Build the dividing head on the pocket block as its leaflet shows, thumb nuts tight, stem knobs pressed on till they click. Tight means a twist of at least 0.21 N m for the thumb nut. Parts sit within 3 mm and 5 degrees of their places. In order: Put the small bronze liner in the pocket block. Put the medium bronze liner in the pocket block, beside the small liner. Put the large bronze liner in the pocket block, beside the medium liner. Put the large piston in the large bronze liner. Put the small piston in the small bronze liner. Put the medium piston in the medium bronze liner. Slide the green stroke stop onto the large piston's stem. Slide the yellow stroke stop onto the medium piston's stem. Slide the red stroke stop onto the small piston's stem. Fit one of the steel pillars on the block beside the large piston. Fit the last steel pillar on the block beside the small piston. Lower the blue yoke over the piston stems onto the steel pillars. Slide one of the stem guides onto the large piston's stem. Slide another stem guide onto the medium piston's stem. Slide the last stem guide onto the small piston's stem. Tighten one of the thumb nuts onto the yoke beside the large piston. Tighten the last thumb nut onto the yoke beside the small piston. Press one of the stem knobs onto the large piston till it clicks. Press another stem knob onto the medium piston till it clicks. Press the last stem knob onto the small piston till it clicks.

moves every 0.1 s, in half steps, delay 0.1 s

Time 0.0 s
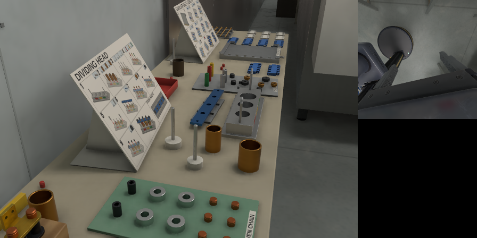C527 R666571564500600501495499600110e672493481

hold
B503501497
B512505490
B524510481
B535514473
B544517466
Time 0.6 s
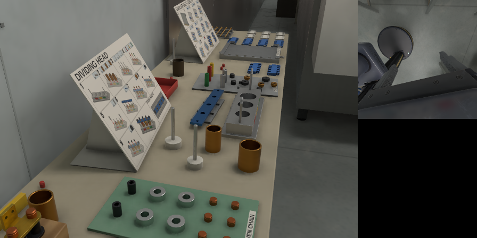C527 R664571562500600501500499600110e667493479

B551520460
R498500499 B556522455
B558522454
B559522453
B554521457
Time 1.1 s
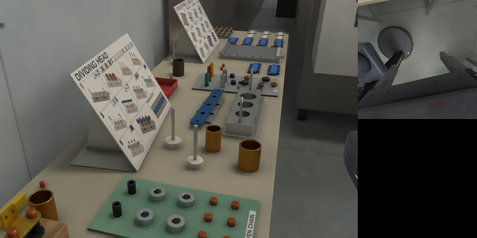C527 R650571552500600501516499599110e641493471

B549519461
B540516468
B532513475
B520508484
B509503492
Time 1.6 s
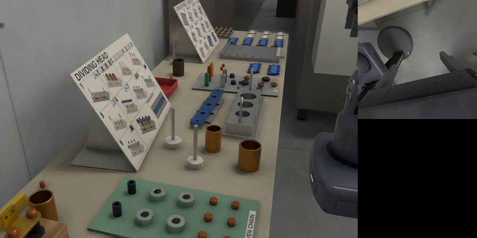C527 R639571547500600501528499596110e618493467

hold
hold
hold
hold
R482504488
